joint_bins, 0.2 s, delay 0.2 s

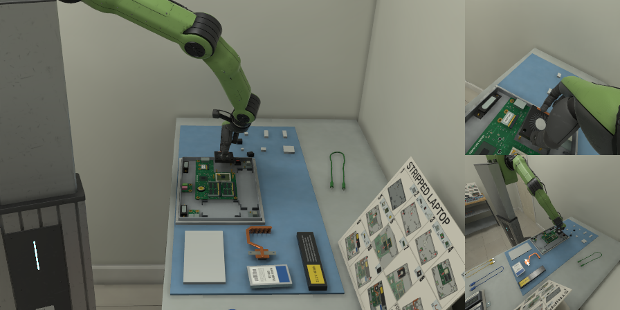R joints -55 57 56 34 78, 88 -583 69, 0 21 -98, 96 -28 -6, 25, tips 15 20 124, 16 75 125, 6 44 63, -10 42 56. Torso joints 886. Base. Camera -1420 -9 978, 81 -32 -49, -35 -93 4

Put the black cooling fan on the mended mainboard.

128 128 128 128 128 26 128 128 128 128 128 128 128 128 128 128 128 128 126 128 128 128
